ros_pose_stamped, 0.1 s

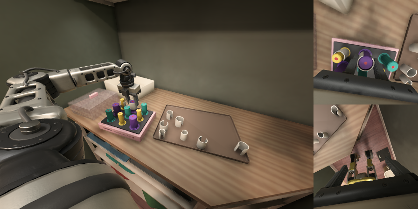R 317 -126 270, 0 0 -100, 0 -100 0, 110. L 373 516 103, 13 5 -99, 35 -94 0, 42. Base. Head 44 34. Camera 103 62 433, 60 58 -56, 70 -72 0
right_pose: {position: {x: 0.3171, y: -0.1260, z: 0.2700}, orientation: {x: -1.000, y: 0.000, z: 0.000, w: 0.000}}
right_gripper: {position: 0.1100}
left_pose: {position: {x: 0.3734, y: 0.5160, z: 0.1025}, orientation: {x: -0.982, y: -0.176, z: -0.068, w: 0.012}}
left_gripper: {position: 0.0424}
base: {forward: 0.0000, left: 0.0000, turn_left: 0.000}
head: {pan: 0.771, tilt: 0.591}

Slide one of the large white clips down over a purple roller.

right_pose: {position: {x: 0.3173, y: -0.1259, z: 0.2701}, orientation: {x: -1.000, y: 0.000, z: 0.000, w: 0.000}}
left_pose: {position: {x: 0.3734, y: 0.5160, z: 0.0848}, orientation: {x: -0.982, y: -0.175, z: -0.068, w: 0.012}}
left_gripper: {position: 0.0387}
